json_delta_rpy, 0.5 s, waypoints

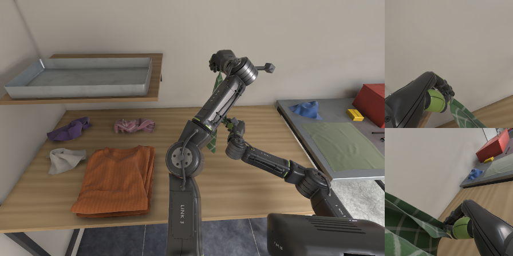R 699 7 180, 87 41 -28, 43 -90 0, 0, tips 15 42 125, 21 51 126, 4 50 126, -13 47 122, -28 49 110. L 691 59 436, 61 9 -79, -78 -11 -62, 0, tips 16 -51 119, 23 -55 125, 4 -57 126, -13 -51 122, -28 -53 109. Base. Camera -47 225 777, 76 -6 -65, -6 -100 1

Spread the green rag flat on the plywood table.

{"right": {"position": {"x": -0.5, "y": -33.4, "z": 13.4}, "rotation": {"roll": -3.7, "pitch": 2.0, "yaw": 12.9}, "thumb": {"thumb_x": 4.2, "thumb_y": 32.8, "thumb_z": -16.6}, "index": {"index_x": -2.1, "index_y": -19.0, "index_z": -8.2}, "middle": {"middle_x": 0.4, "middle_y": -8.8, "middle_z": -4.6}, "ring": {"ring_x": 0.0, "ring_y": 0.5, "ring_z": 0.0}, "little": {"little_x": 0.1, "little_y": 0.3, "little_z": 0.0}}, "left": {"position": {"x": 2.5, "y": 10.3, "z": -12.6}, "rotation": {"roll": -1.9, "pitch": 1.4, "yaw": -3.1}, "thumb": {"thumb_x": 2.6, "thumb_y": -15.1, "thumb_z": -8.3}, "index": {"index_x": -2.5, "index_y": 15.4, "index_z": -6.9}, "middle": {"middle_x": 0.8, "middle_y": 8.6, "middle_z": -4.3}, "ring": {"ring_x": 0.0, "ring_y": -0.3, "ring_z": 0.0}, "little": {"little_x": 0.0, "little_y": 0.1, "little_z": 0.0}}, "base": {"forward": 0.0, "left": 0.1, "turn_left": 0.0}}
